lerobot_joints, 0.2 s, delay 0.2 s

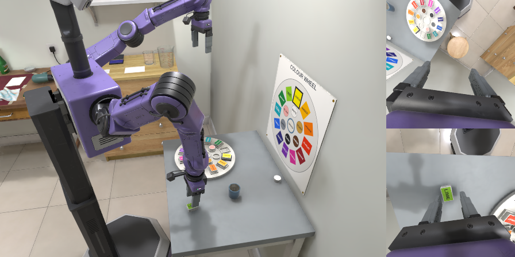R joints 157 47 -31 136 86 28 -137, 253 -390 48, -8 3 -100, 22 98 1, 45. L joints 123 -12 61 19 9 -141 86, 586 22 468, 0 0 -100, 0 100 0, 94. Torso joints 838. Base. Camera -88 -954 864, 43 69 -59, 84 -55 -3
{"right_j1.pos": 157.4, "right_j2.pos": 46.9, "right_j3.pos": -31.4, "right_j4.pos": 136.2, "right_j5.pos": 86.0, "right_j6.pos": 28.2, "right_j7.pos": -137.0, "right_grip.pos": 48, "left_j1.pos": 123.0, "left_j2.pos": -11.9, "left_j3.pos": 61.4, "left_j4.pos": 19.4, "left_j5.pos": 8.7, "left_j6.pos": -141.5, "left_j7.pos": 85.7, "left_grip.pos": 100, "t1.pos": 838.4, "forward.pos": 0.0, "left.pos": 0.0, "turn_left.pos": 0.0}

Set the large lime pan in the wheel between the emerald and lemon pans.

{"right_j1.pos": 156.0, "right_j2.pos": 47.1, "right_j3.pos": -32.1, "right_j4.pos": 135.4, "right_j5.pos": 85.4, "right_j6.pos": 27.8, "right_j7.pos": -138.3, "right_grip.pos": 48, "left_j1.pos": 123.2, "left_j2.pos": -11.8, "left_j3.pos": 61.3, "left_j4.pos": 19.8, "left_j5.pos": 8.6, "left_j6.pos": -141.3, "left_j7.pos": 85.7, "left_grip.pos": 100, "t1.pos": 838.4, "forward.pos": 0.0, "left.pos": 0.0, "turn_left.pos": 0.0}
